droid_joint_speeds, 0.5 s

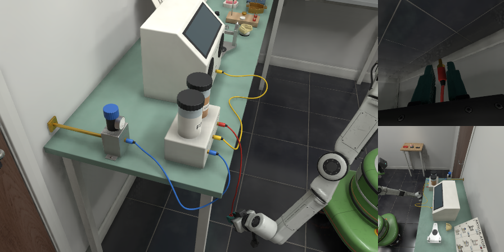R joints -40 35 94 18 -130 -52 123, 795 6 414, 20 -67 -72, 93 35 -7, 23. Torso joints 309. Base. Camera 1211 721 1644, -20 -72 -67, -97 23 4

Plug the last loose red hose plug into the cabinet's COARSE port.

[-0.19, 0.01, 0.08, 0.21, 0.14, 0.04, -0.12, 1.00, 0.000, 0.000, 0.000, 0.000]
